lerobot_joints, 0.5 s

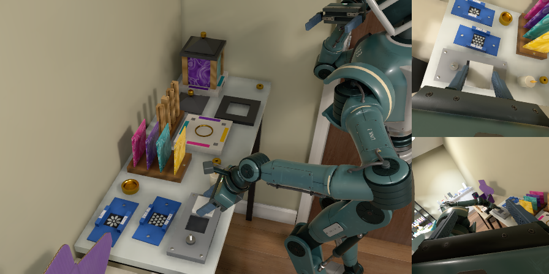R joints 53 -8 -25 144 -113 86 34, 219 77 441, 0 100 -7, 97 -1 -25, 110. L joints 82 131 -103 126 -116 37 31, 258 562 97, 55 23 -80, 40 -92 2, 54. Torso joints 417. Base. Camera -253 1165 974, 50 -59 -63, -76 -65 0
{"right_j1.pos": 52.7, "right_j2.pos": -8.0, "right_j3.pos": -24.6, "right_j4.pos": 144.1, "right_j5.pos": -113.2, "right_j6.pos": 86.3, "right_j7.pos": 34.3, "right_grip.pos": 100, "left_j1.pos": 81.6, "left_j2.pos": 131.2, "left_j3.pos": -103.5, "left_j4.pos": 126.5, "left_j5.pos": -115.6, "left_j6.pos": 36.9, "left_j7.pos": 31.1, "left_grip.pos": 49, "t1.pos": 416.7, "forward.pos": 0.0, "left.pos": 0.0, "turn_left.pos": 0.0}

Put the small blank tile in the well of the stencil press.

{"right_j1.pos": 52.6, "right_j2.pos": -8.0, "right_j3.pos": -24.6, "right_j4.pos": 144.1, "right_j5.pos": -113.2, "right_j6.pos": 86.3, "right_j7.pos": 34.3, "right_grip.pos": 100, "left_j1.pos": 82.2, "left_j2.pos": 130.5, "left_j3.pos": -107.7, "left_j4.pos": 123.8, "left_j5.pos": -118.2, "left_j6.pos": 33.6, "left_j7.pos": 31.7, "left_grip.pos": 40, "t1.pos": 416.6, "forward.pos": -0.1, "left.pos": -0.3, "turn_left.pos": 0.0}
